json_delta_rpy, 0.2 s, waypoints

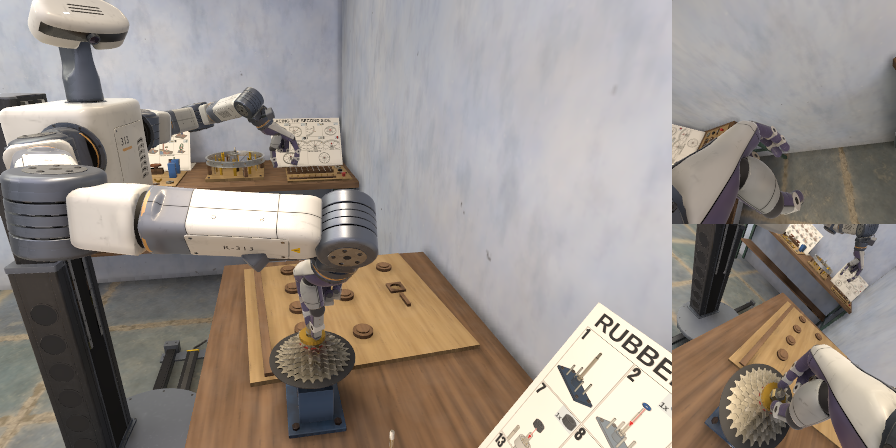R 525 -449 162, 0 1 -100, -23 97 1, 7, tips 14 30 125, 16 61 127, 6 43 74, -10 41 66, -21 39 60. L 467 362 236, 1 -1 -100, -86 -50 0, 55, tips 15 -12 124, 24 -82 125, 7 -82 125, -10 -40 66, -21 -39 59. Base. Camera 513 -963 526, 9 93 -36, 100 -9 0

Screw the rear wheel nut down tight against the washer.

{"right": {"position": {"x": -0.1, "y": -0.3, "z": 0.0}, "rotation": {"roll": 0.0, "pitch": 0.0, "yaw": -19.5}, "grip": 0.00, "thumb": {"thumb_x": 1.7, "thumb_y": 5.6, "thumb_z": -1.5}, "index": {"index_x": 0.5, "index_y": -4.8, "index_z": -2.1}, "middle": {"middle_x": -0.1, "middle_y": 0.0, "middle_z": -0.2}, "ring": {"ring_x": -0.3, "ring_y": 0.1, "ring_z": -0.8}, "little": {"little_x": 0.1, "little_y": 0.5, "little_z": -1.0}}, "left": {"position": {"x": -0.6, "y": -0.4, "z": 0.8}, "rotation": {"roll": 0.1, "pitch": 0.0, "yaw": 0.0}, "grip": 0.58, "thumb": {"thumb_x": 0.1, "thumb_y": -0.1, "thumb_z": 0.0}, "index": {"index_x": 0.0, "index_y": -0.2, "index_z": 0.0}, "middle": {"middle_x": 0.0, "middle_y": -0.2, "middle_z": 0.0}, "ring": {"ring_x": -0.1, "ring_y": -0.2, "ring_z": -0.4}, "little": {"little_x": -0.1, "little_y": -0.5, "little_z": -0.4}}, "base": {"forward": 0.0, "left": 0.2, "turn_left": 0.0}}
